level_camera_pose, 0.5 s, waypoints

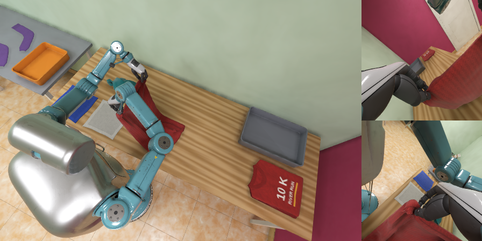R -257 884 479, 16 99 -7, -89 17 41, 0, tips 16 42 124, 21 59 124, 2 52 126. L -160 884 694, 17 98 -8, -89 18 41, 1, tips 16 -31 124, 21 -47 125, 3 -46 125. Base. Camera 1296, 7 90 44, 100 -8 0
R436721370516599493411517541000t500500500i500500500m500500500 L460721423517598492411518541001t500500500i500500500m500500500 B500500500

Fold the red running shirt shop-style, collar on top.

R436721369515599493411517541000t503527487i499487495m502489494 L461721423516598492411518541000t503470488i497518491m502508494 B528414500
